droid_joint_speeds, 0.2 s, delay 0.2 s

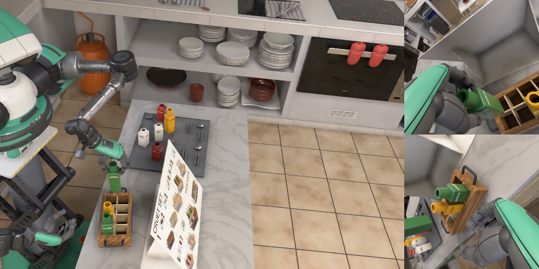R joints -50 66 22 125 120 -38 52, 323 -194 139, -2 100 -7, 68 -4 -74, 30, tips 15 24 125, 21 70 125, 4 69 125, -12 70 122, -28 72 109. L joints 102 18 -98 115 65 -101 120, 403 -8 222, 0 1 -100, -90 -44 0, 32, tips 14 -22 124, 24 -69 125, 6 -69 125, -10 -43 55, -22 -42 51. Torso joints 351. Base. Camera 917 -818 1232, -19 73 -66, 94 32 9

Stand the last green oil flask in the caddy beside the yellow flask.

[0.00, 0.01, 0.00, 0.00, 0.00, 0.01, 0.01, 0.68, 0.000, 0.000, 0.000, 0.000, 0.000, 0.000, 0.000, 0.000, 0.000, 0.000, 0.000, 0.000, 0.000, 0.000, 0.000, -0.16, -0.09, -0.15, -0.08, -0.20, 0.12, 0.05, 0.82, 0.000, 0.000, 0.000, 0.000, 0.000, 0.000, 0.000, 0.000, 0.000, 0.000, 0.000, 0.000, 0.000, 0.000, 0.000, -0.001, 0.000, 0.000, 0.00]
